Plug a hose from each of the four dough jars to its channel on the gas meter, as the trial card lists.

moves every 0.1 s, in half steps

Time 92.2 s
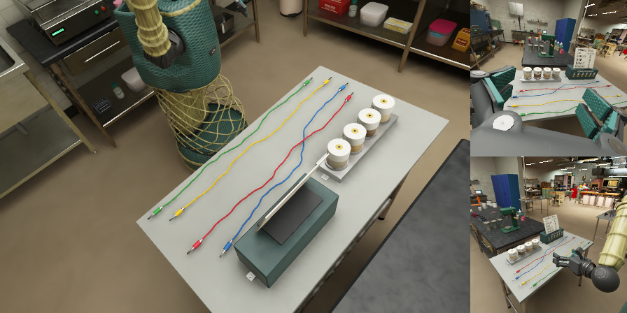C552 R497651551550523416413517453112e402579518

R500500500500500500460
R506502496500496502460
R513508489502490506460
R527514478505484512460
R538520469507476516470
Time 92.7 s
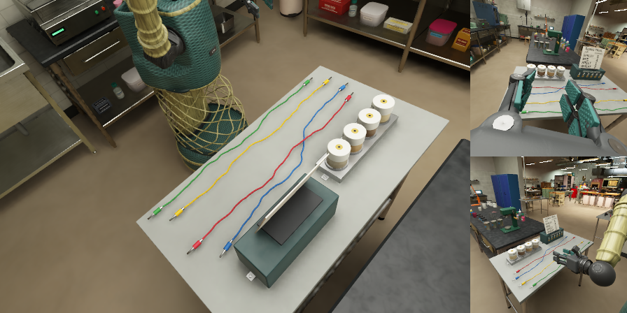C552 R501653548555529422417513446046e402582512

R544524465507472518500
R545526461507470520500
R548526463507468520500
R548528463509468519500
R548528463507468520500
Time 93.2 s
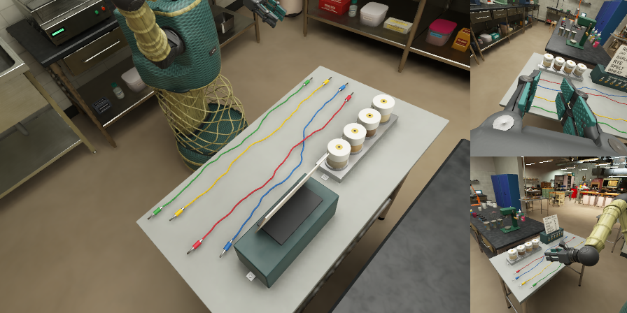C552 R514660537568545442434504425040e398595489

R550526463507468518500
R550528463507466516500
R550528463505466514500
R550528463505466512500
R550528465505464512500
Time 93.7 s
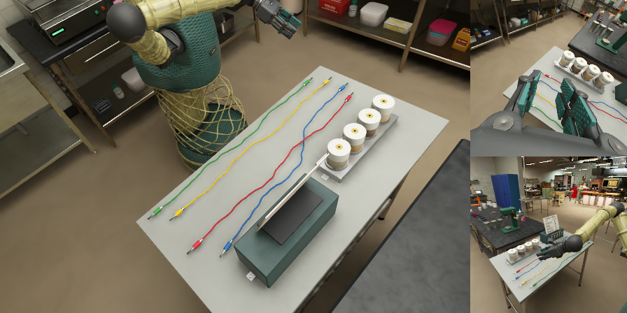C552 R528668527575558467460500408040e395610471

R548528465503462510500
R546528463502462506500
R546528465502464504500e495566450
R546528465500464502500e497564454
R546530465500462498500e497558460
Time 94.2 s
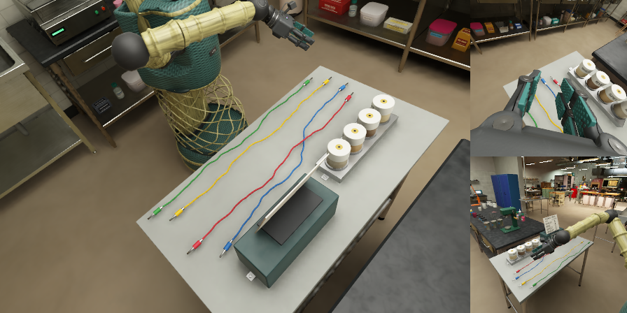C552 R540676517578562495494500400040e394627458

R544528467502462496500e500556464
R542528465504462496500e504560466
R544528465504464496500e510564467
R544528465504464494500e516574467
R544528467503464492500
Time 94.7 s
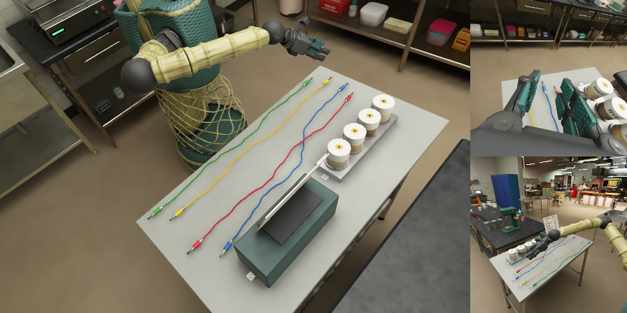C552 R552684507577558524529501404040e396644449

R542528465503464492500
R540526467503466492500e530588474
R540526469505468492500e535588480
R538528471505468490500
R536536471505468490500
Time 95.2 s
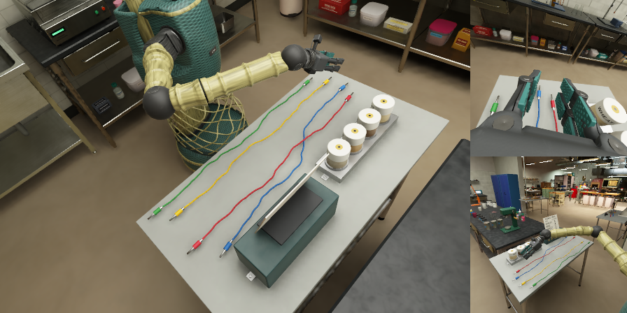C552 R563691497570551550557502418040e405669442

R534542472505468490500
R532542476505472490500
R525534484505478492500
R513524491504486496500
R506512496500492498500
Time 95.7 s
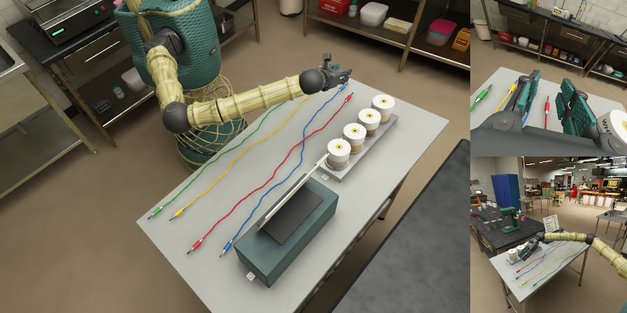C552 R569700492561544566573501432040e416688442

R504506500
hold
hold
hold
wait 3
R508518501
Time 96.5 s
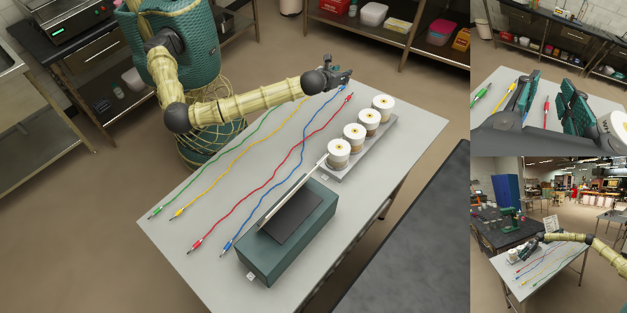C552 R569701492561544566574500432040e417689442

R520540503500498500500
R532564504
R536576504
R530564504500500498500
R522544503500498498500
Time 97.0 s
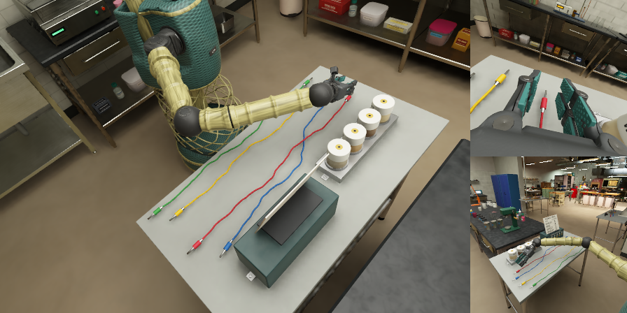C552 R577717492560544567575500433040e424698445

R512524501
R506512502
R502506502
R500502502
hold
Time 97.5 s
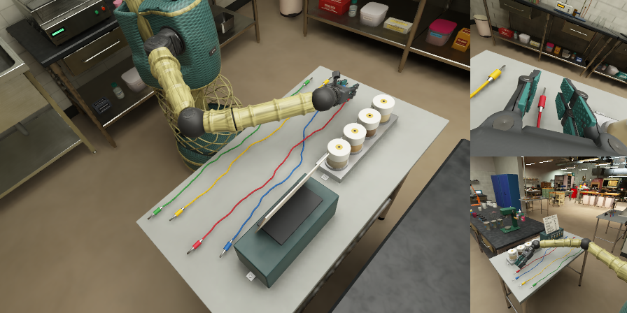C552 R579720492559544567575500434040e426700446

hold
hold
R500512500500500500490
R500528500
R500542500500502502500
R500546500
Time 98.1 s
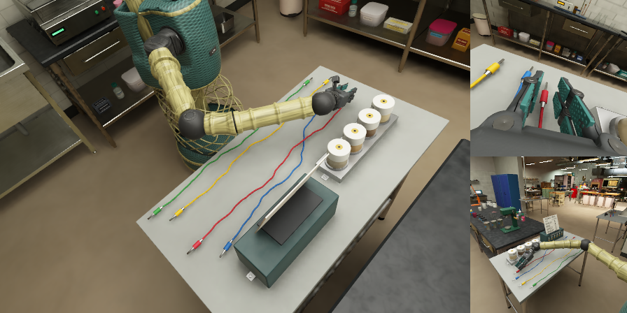C552 R579727492560544567575500433030e426703446

R500540502
R500528502
R500512502
hold
hold
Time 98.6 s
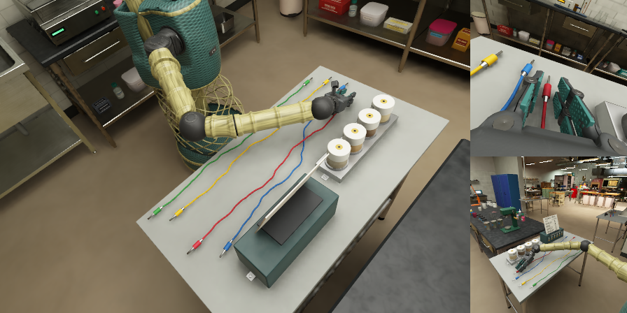C552 R579732492560544567574500433030e426706446

R500504500500500500470
hold
hold
R500502502
hold
hold
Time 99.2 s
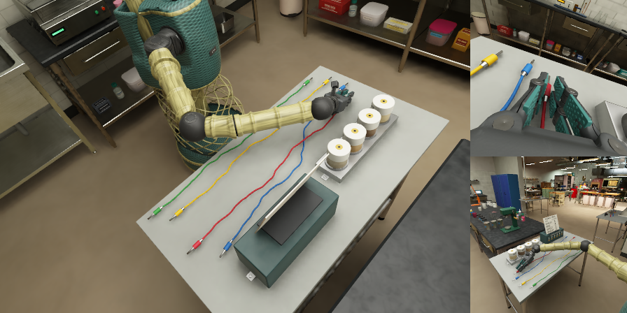C552 R579732492560544567574500433015e426706446

R502484500494498502500
R504462500486494507500e516444505
R504430502477490510500e525416510
R506410502469488512500e531404518
R508404501465488512500e538398526
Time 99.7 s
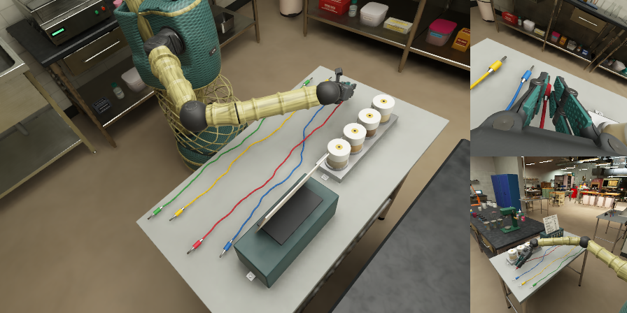C552 R580719492553558563579495439015e431691448

R508406503465488514500e540398533
R506406504467488514500e543400539
R506406500467488512500
R501416488465488512500
R496430474465486514500
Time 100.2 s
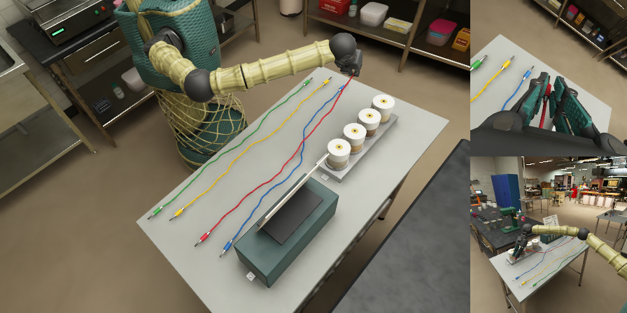C552 R581695491538580546586487451015e441665458

R487444455465486514500
R480458437465488514500
R473470420465488512500
R468482406465488512500
R465488400465488514500
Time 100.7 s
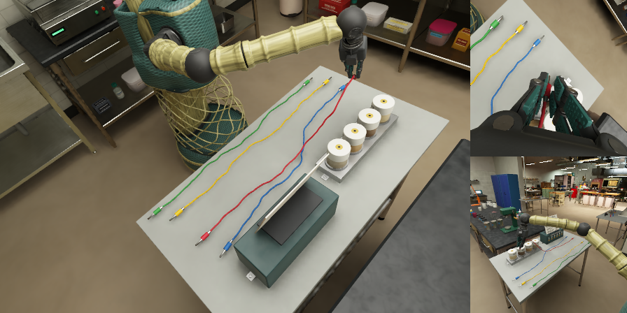C552 R575684472523595521593485467015e445652465

R465488400465486514500
R465490402465486514500
R463492402465488514500
R461494402465488514500
R461494402465486514500
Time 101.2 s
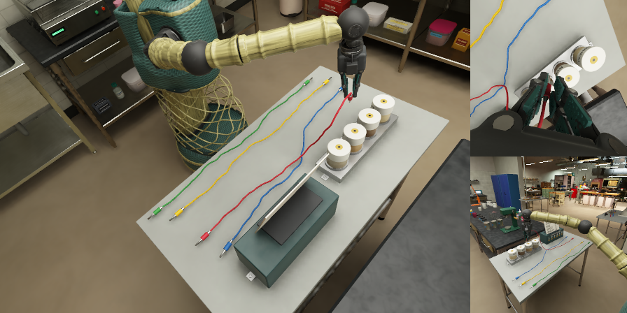C552 R565681445509599492598490482015e443646467

R463494402465486512500
R463500404465488512500
R464514408467488512500
R466528418469488512500
R476536441477492510500
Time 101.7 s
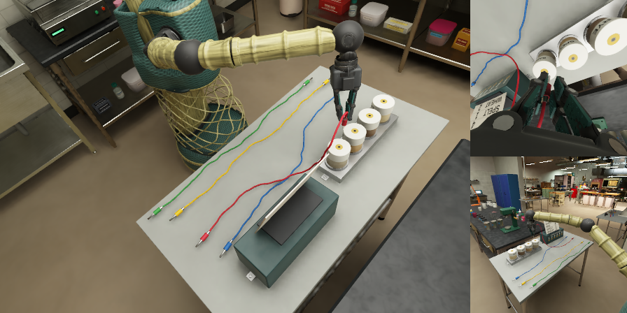C552 R555684420501593463600498496015e438644465

R486534467486494507500
R495524486492496503500
R498512494
R498504498
hold
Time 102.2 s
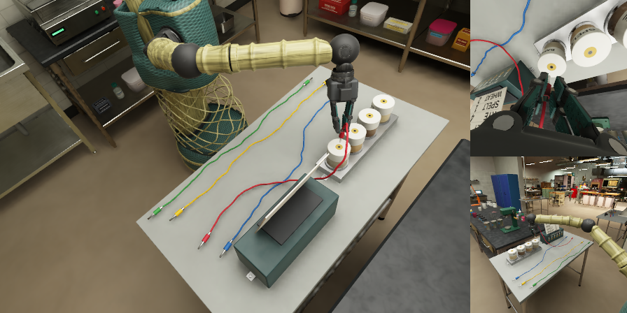C552 R553689415499590456600500499015e436645463

hold
R500500502
hold
hold
hold
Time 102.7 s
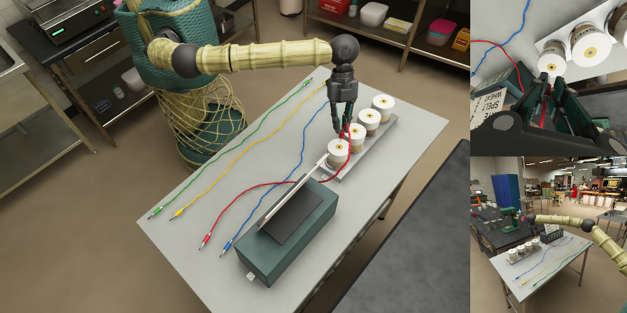C552 R553689415499590456600500499015e436645463

hold
hold
hold
hold
hold
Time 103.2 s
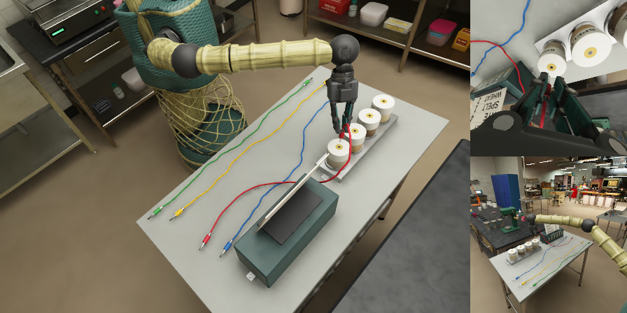C552 R553689415499590456600500499015e436645463

R500506502498500502500
R500512504
R502514506
R500512504
R500512504
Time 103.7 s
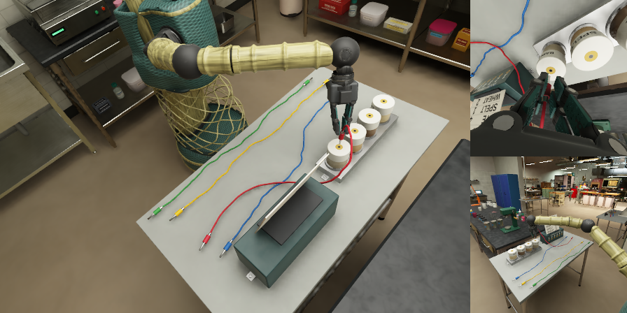C552 R553692416498590456600501499015e436646463

R500514504
R500514504
R500514504
R500518502
R500526500
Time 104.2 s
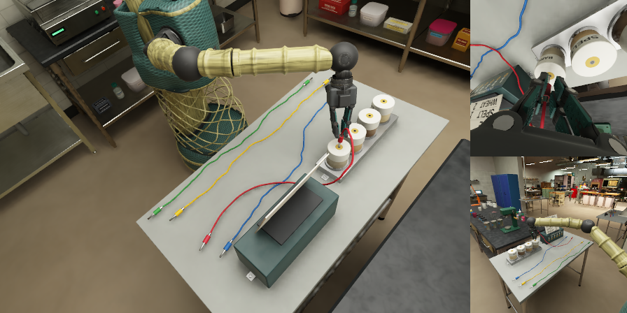C552 R553697416498590456600501499015e436647462

R500530500
R500530500
R500532502
R500536502
R500546500
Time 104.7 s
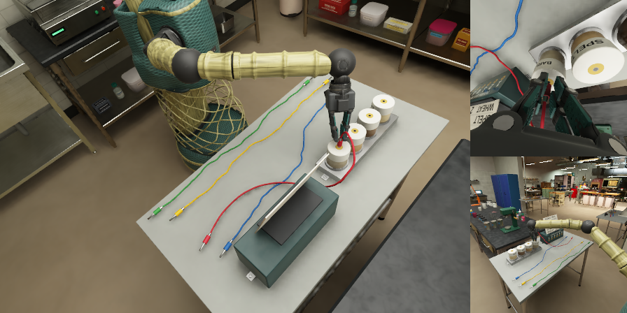C552 R553702416499589454600500499015e435649461

R500556498
R500556498
R502502498504500500500
hold
hold
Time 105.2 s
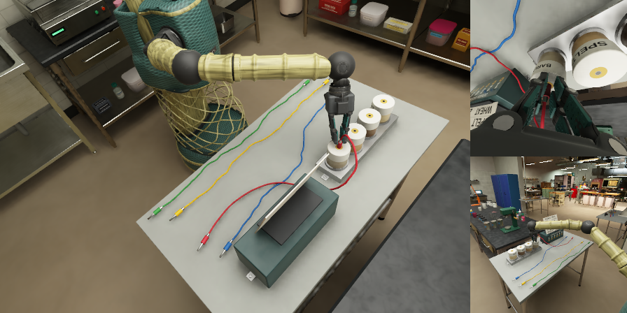C552 R553704416499588453600500499015e435650460

hold
hold
hold
hold
hold
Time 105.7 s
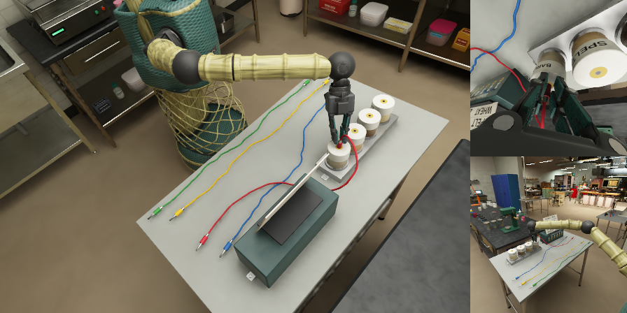C552 R553704416499588453600500499015e435650460

hold
hold
R502500500
R502498500
R502496500
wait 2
R502500500
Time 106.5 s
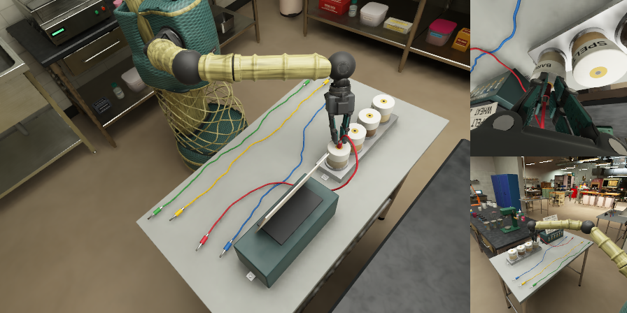C552 R553704416499589454600500499015e435650460

R502502500500500498515
hold
hold
R500500500
R500496504
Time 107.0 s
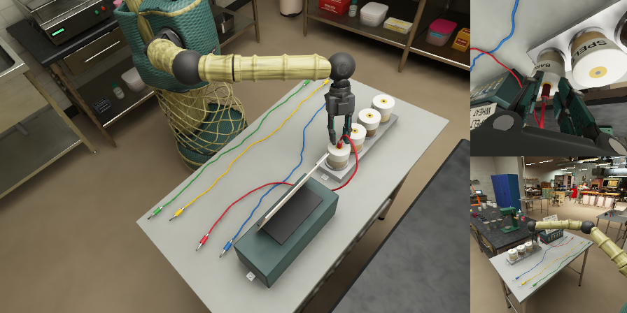C552 R553705416500589454600500498030e435650460

R501488518
R502480536504502500510
R508478558514506495500
R513484573523508490500
R517496575529512488500
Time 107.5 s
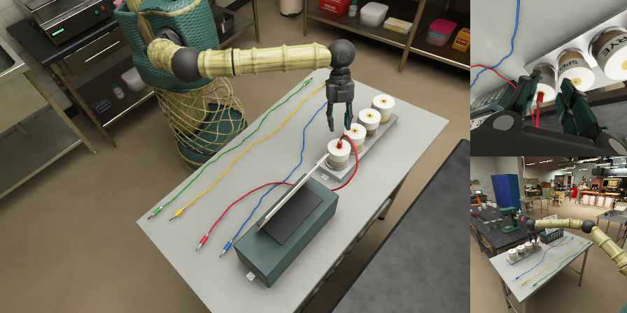C552 R555700430502594465600495493040e435648461

R519506571531514486500
R521510571533512486500
R521508571533512486500
R519506571533514486500
R519508569533512486500
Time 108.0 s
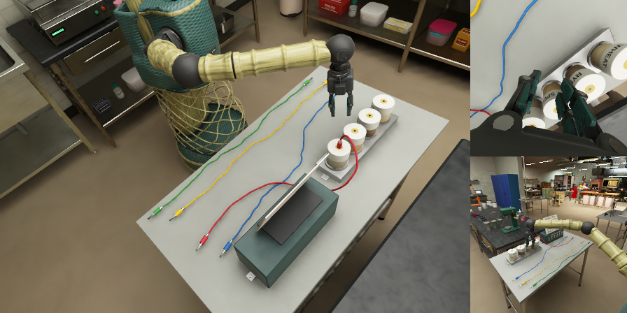C552 R560702447511599490597487480040e435652459

R519510569533512486500
R519510569533512488500
R519510569533512488500
R519510567535514486500
R519510567535514486500
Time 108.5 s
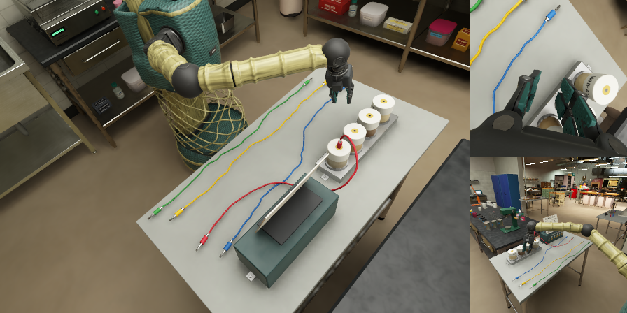C552 R566704465524595518592483464040e433659455

R517512567533512486500
R517512567533512486500
R517510567533514486500
R517512567533514486500
R517514567533512484500
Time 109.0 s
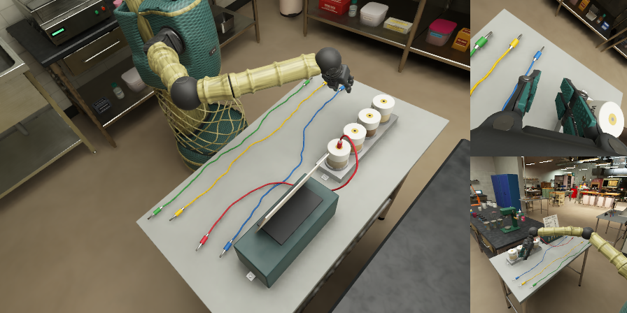C552 R571708485541581542583486446040e429668450

R516514565533512484500
R514514565535512486500
R514518565535512486500
R514524563533514486500
R512534557531514486500
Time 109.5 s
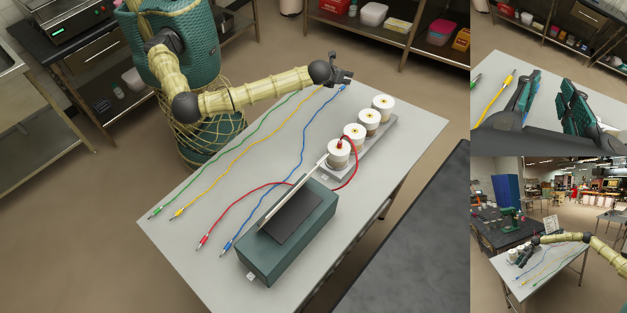C552 R575713503557559558574493433040e426681447

R509540549529512486500
R508536536523508490500
R506528524516504493500
R503518516510502495500
R501510508506502498500
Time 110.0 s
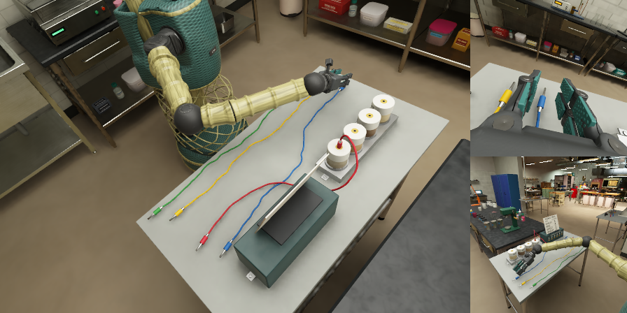C552 R577721510564545563570499429040e424694445

R500504504
hold
hold
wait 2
R500512500500502500490
R498526498500506500500
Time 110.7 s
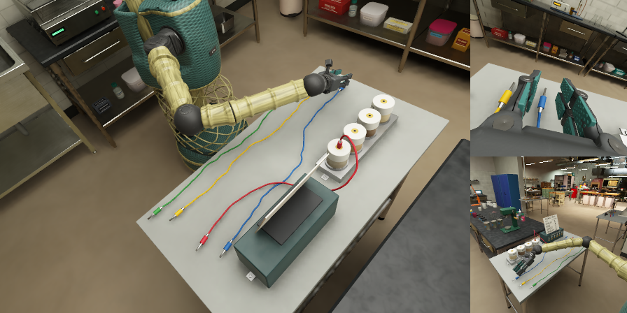C552 R577722510565544562570500428035e424695445

R498540498500506500500
R498544498500506500500
R498538500
R498526500498502500500
R500514500
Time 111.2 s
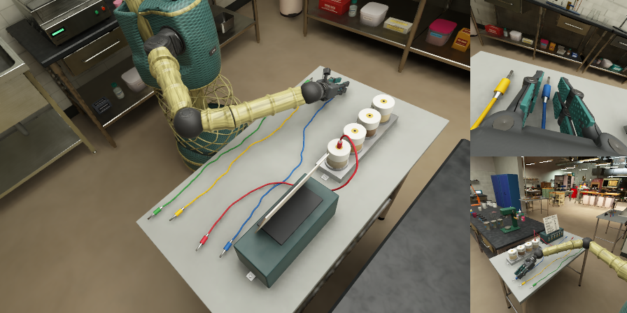C552 R576732510567544559566500425030e423699444

hold
R500502502500500500470
hold
hold
hold
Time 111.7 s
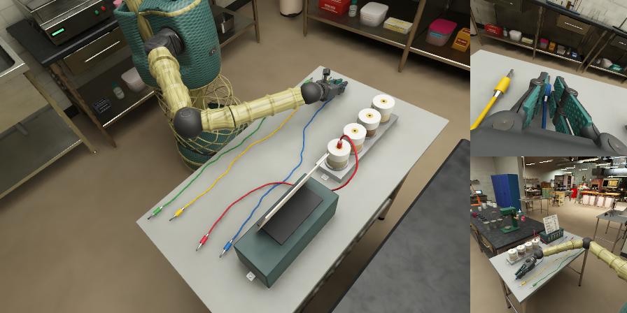C552 R576732510567544559566500425014e423699444

hold
hold
R502484498494498504500
R504462498486494507500
R508434499477490510500
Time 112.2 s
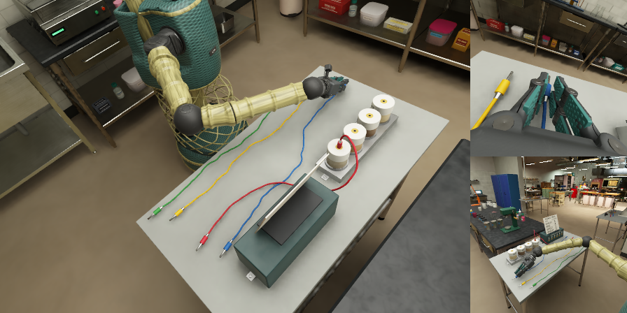C552 R577727509564550558569497427014e424694445

R508416501471488514500
R508408501467486516500
R510408501467486516500e541396537
R510410499467486516500
R510412497465486514500
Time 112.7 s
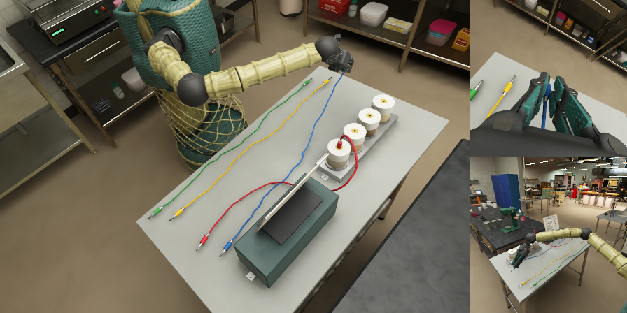C552 R579702509548574547579487440014e434668453

R507422485465486514500
R504434472467486516500
R499450452467486516500
R496462436467486516500
R493474420467486516500
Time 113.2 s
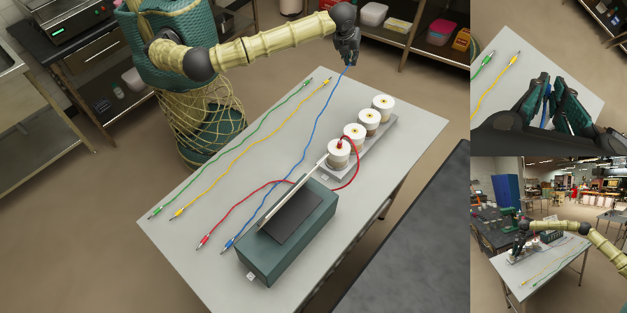C552 R579687497531591526588483456014e443651464

R492484408467484516500
R491488402467484514500
R489492402465486514500
R488494405465486516500
R488494407465486516500
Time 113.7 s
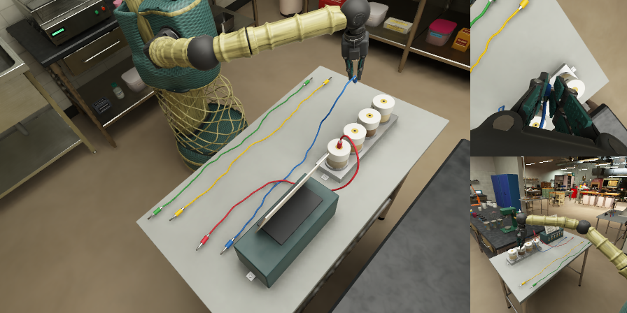C552 R575685470515599500596486474014e448645471

R488494405465486514500
R488496405465484514500
R488498405467484516500
R488502407467486516500
R486516411467486514500
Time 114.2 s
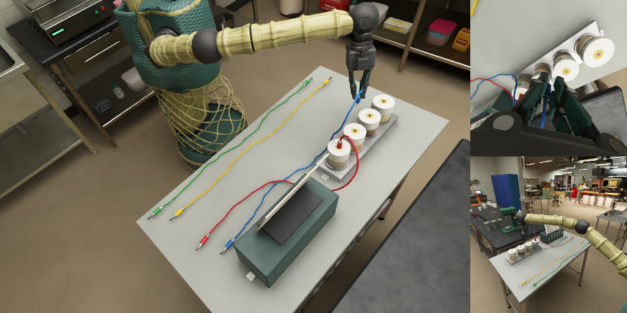C552 R572684444503596471599495491014e452642476

R486528419469486514500
R490536439475490510500
R496536464484492507500
R497526482492496505500
R499514492496498500500
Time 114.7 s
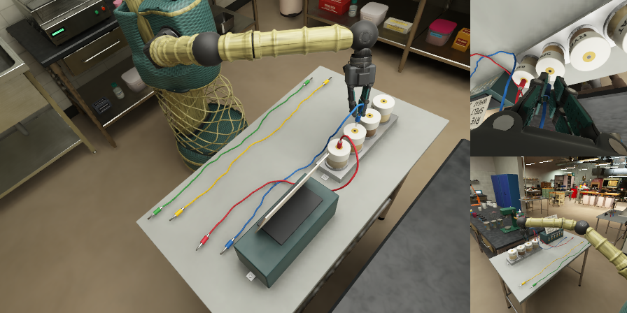C552 R570692432498590456600501498014e452644475

hold
hold
hold
R500500502
hold
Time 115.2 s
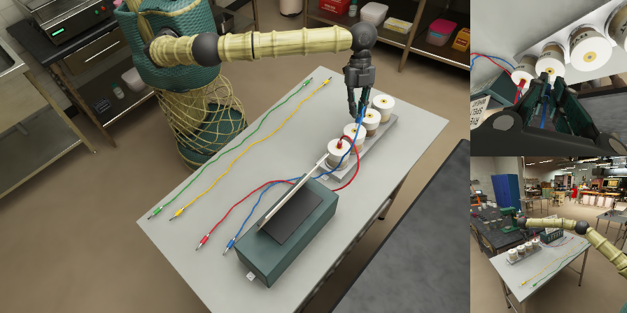C552 R570692432499590456600501499014e452645474

hold
hold
hold
hold
hold
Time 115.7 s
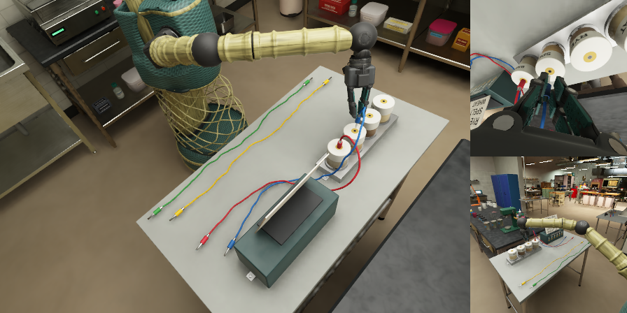C552 R570692432499590456600501499014e452645474

hold
hold
hold
R498506502498500502500
R498514502
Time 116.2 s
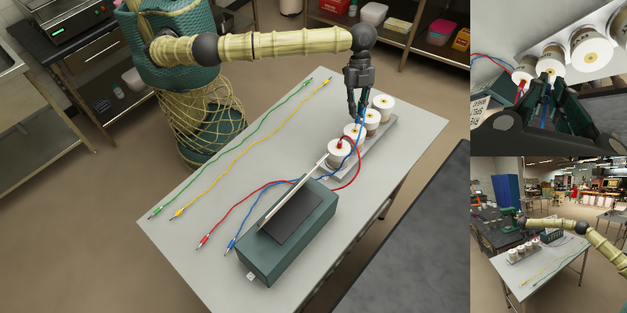C552 R569693432498590455600501499014e452645474

R500516502
R500516500
R500520500
R500526500
R500528502
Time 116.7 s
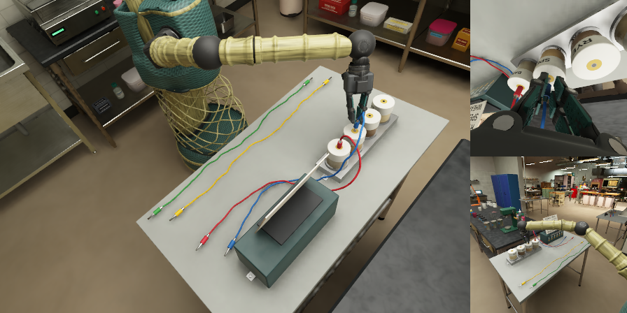C552 R569699432498589455600502498014e452647473

R498526502
R500532500
R500538498
R500532500
R500536500
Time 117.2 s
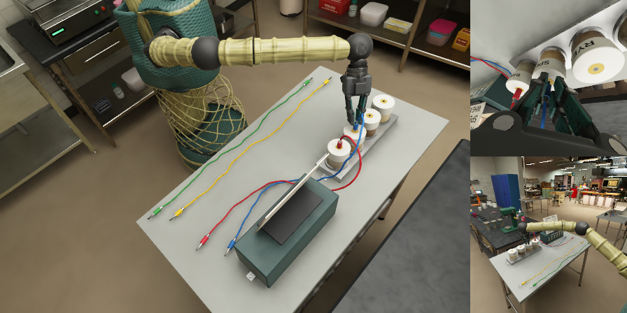C552 R569701432499588453600500499014e452647472

R500540498
R500544498
R500546498
hold
hold
R502550498
